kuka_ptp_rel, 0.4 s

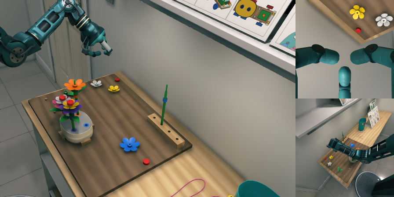R joints -20 25 92 -44 -91 -85, 606 94 1065, 48 9 -87, -24 97 -3, 19, tips 0 -18 136, 16 9 136, -15 9 136. Torso joints 840. Base. Camera 119 -850 1634, 49 62 -61, 82 -58 7

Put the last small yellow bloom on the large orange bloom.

PTP_REL {A1 1.73, A2 8.33, A3 -11.46, A4 8.31, A5 9.99, A6 -32.49}
